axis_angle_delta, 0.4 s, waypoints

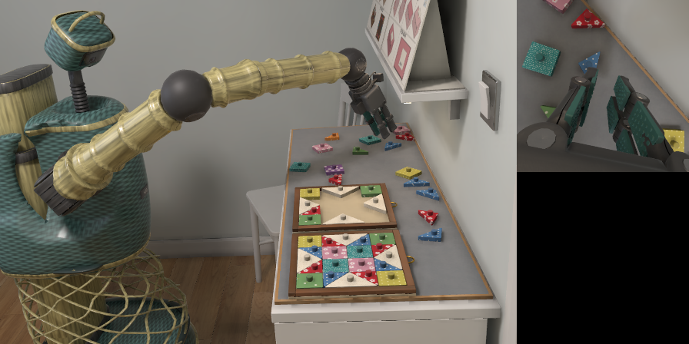R 933 51 90, 38 31 -87, 62 -78 -1, 25. Base. Camera 904 -1588 629, -19 91 -37, 98 17 -9

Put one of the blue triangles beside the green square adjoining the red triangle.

position: 2.7 5.8 -1.2; rotation: 0.08 -0.18 -0.98 13.5
